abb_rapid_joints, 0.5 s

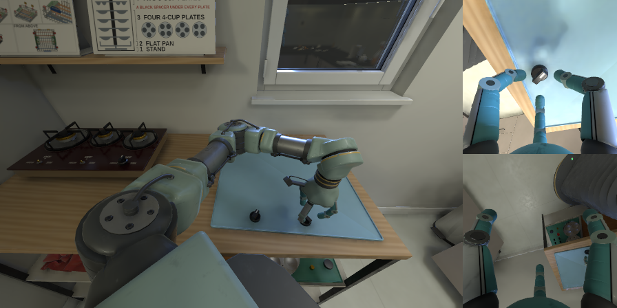R joints 123 65 -89 121 -114 140 97, 346 -321 302, 0 0 -100, 0 100 0, 142, tips 0 -82 147, 71 41 147, -71 41 147. L joints 75 33 -76 110 -143 123 93, 458 134 62, -1 -1 -100, 48 88 -1, 53, tips 0 35 146, 30 -17 147, -30 -17 146. Torso joints 372. Base. Head 50 40. Camera 80 64 556, 48 59 -65, 77 -64 0
T_ROB_R: MoveAbsJ [123.1,64.6,-88.7,120.6,-114.5,139.6,97.5], vmax, fine, tool0;
T_ROB_R: g_MoveTo 142.1;
T_ROB_R: Set_thumb [0.0,-81.8,146.7];
T_ROB_R: Set_index [70.8,40.8,146.7];
T_ROB_R: Set_middle [-70.7,40.8,146.7];
T_ROB_L: MoveAbsJ [74.8,33.3,-75.7,109.8,-142.6,123.4,92.5], vmax, fine, tool0;
T_ROB_L: g_MoveTo 53.0;
T_ROB_L: Set_thumb [0.0,34.7,146.4];
T_ROB_L: Set_index [29.8,-16.9,146.6];
T_ROB_L: Set_middle [-30.0,-17.0,146.3];
Set_torso [372.0];
Set_base [0.0,0.0,0.0];
Set_head [50.5,40.1];

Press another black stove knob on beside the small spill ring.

T_ROB_R: Set_index [70.7,40.8,146.8];
T_ROB_L: MoveAbsJ [71.1,32.8,-77.1,109.0,-145.4,120.2,93.7], vmax, fine, tool0;
T_ROB_L: g_MoveTo 52.2;
T_ROB_L: Set_thumb [0.0,32.7,146.4];
T_ROB_L: Set_index [28.0,-15.9,146.7];
T_ROB_L: Set_middle [-28.6,-16.6,146.2];
Set_base [-0.1,0.2,0.0];
